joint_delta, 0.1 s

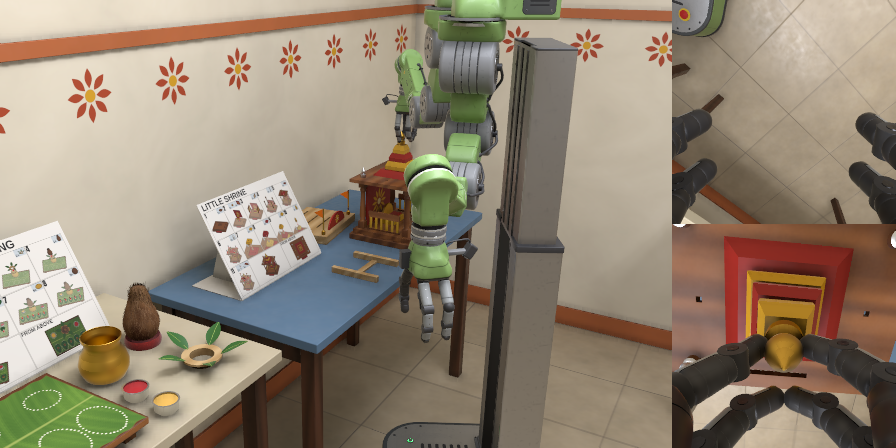R joints 81 19 40 58 108 161 139, 156 -697 349, 0 0 -100, -37 -93 0, 18, tips 19 -17 147, 18 17 147, -18 7 143, -18 -8 144. L joints 74 -24 75 63 61 -149 -87, 182 561 312, 0 0 -100, -27 96 1, 92, tips 19 54 147, 18 -54 147, -18 -54 146, -18 54 147. Torso joints 842. Base. Camera 286 1676 895, 4 -94 -34, -100 -5 0

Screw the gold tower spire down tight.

R504508522452556441279504t500497500i500501500m500503500r500497500 L500500500500500500500501t500500500i500500500m500500500r500500500 B500500500
